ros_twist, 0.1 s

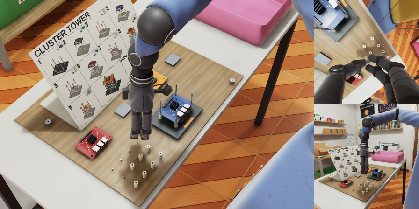R 508 122 118, -12 18 -98, -88 43 19, 0, tips 0 -12 176, 15 14 178, -15 7 176. Camera -79 463 1088, 51 -35 -78, -57 -82 0

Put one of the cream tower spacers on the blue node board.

twist: {linear: {x: 0.102, y: -0.196, z: 0.087}, angular: {x: -0.01, y: 0.03, z: 0.19}}
gripper: {position: 0.000}
thumb: {thumb_x: 0.000, thumb_y: 0.000, thumb_z: 0.000}
index: {index_x: 0.000, index_y: 0.000, index_z: 0.000}
middle: {middle_x: 0.000, middle_y: 0.000, middle_z: 0.000}
